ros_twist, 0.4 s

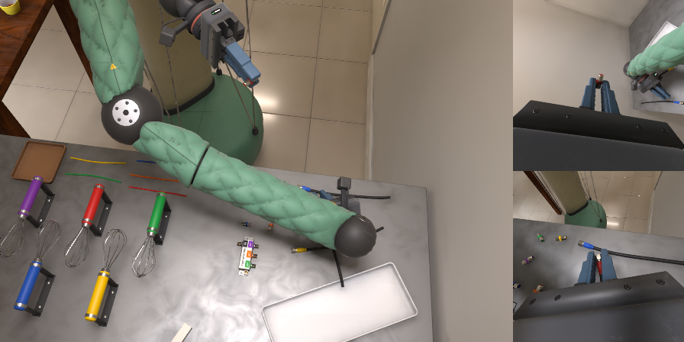R 797 -170 827, -70 32 -64, 42 91 0, 12. L 663 -267 1218, 98 -3 -21, -21 1 -98, 11. Camera 1066 -600 1814, -37 32 -87, 65 76 0

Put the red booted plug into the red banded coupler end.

right_twist: {linear: {x: -0.018, y: -0.026, z: 0.213}, angular: {x: -0.01, y: -0.01, z: -0.29}}
right_gripper: {position: 0.000}
left_twist: {linear: {x: 0.000, y: 0.000, z: 0.000}, angular: {x: 0.00, y: 0.00, z: 0.00}}
left_gripper: {position: 0.000}
